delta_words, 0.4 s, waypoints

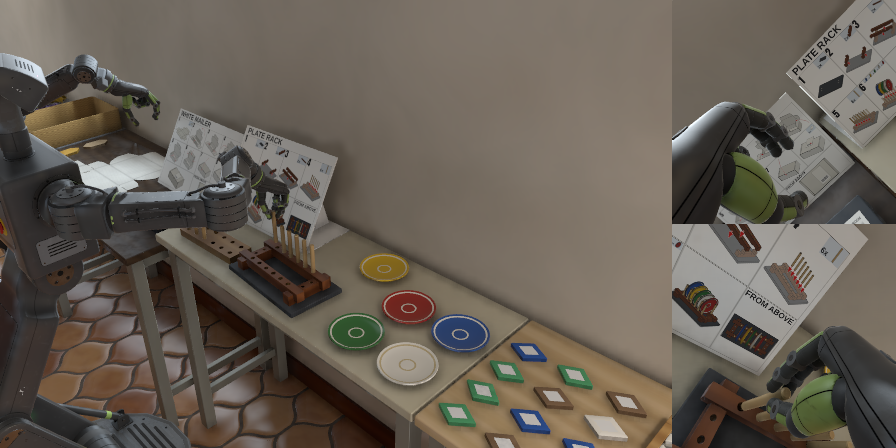R -204 833 1542, 0 100 1, 77 0 64, 4, tips 15 35 124, 24 52 125, 6 55 126, -10 42 59, -22 41 54. L -609 651 1844, 16 98 8, -86 18 -48, 44, tips 15 -17 124, 24 -76 126, 6 -76 125, -10 -40 66, -22 -39 59. Base. Camera 998, -2 49 87, 100 3 0

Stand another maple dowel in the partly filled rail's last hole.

R right 2 down 15 away 1 tipaway 0 close 4t500505499i500498500m500497499r500500500l500500500 L right 0 tipaway 0 open 1t500501500i500500499m500500500r500500500l501500500 B500500500
